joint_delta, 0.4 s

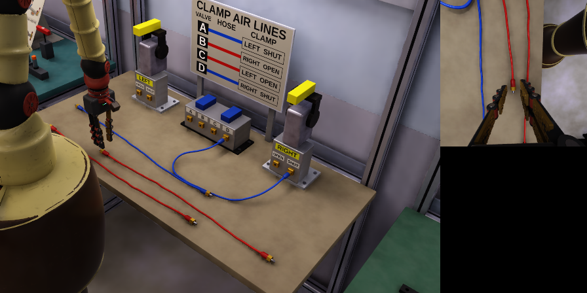R joints -26 16 50 100 0 14 -64, 417 190 936, 0 0 -100, -100 1 0, 32. Torso joints 409. Base. Camera -374 -882 1901, 64 47 -60, 63 -78 5

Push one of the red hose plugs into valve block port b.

R500537513473512475485500 B500500500
